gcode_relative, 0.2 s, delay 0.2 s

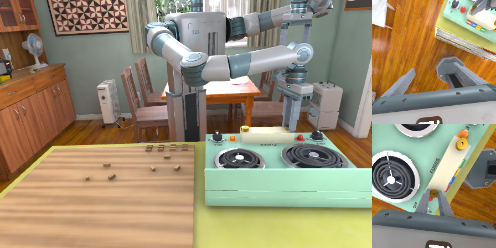R 688 10 119, 0 -1 -100, -97 22 0, 26. L 459 264 329, 0 0 -100, 0 -100 0, 128. Base. Camera 1249 -691 507, -82 41 -40, 47 88 -5

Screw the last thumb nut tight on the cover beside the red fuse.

T1 G91 G1 X0.0 Y0.0 Z0.0 A0.2 B0.2 C0.8 S21.4
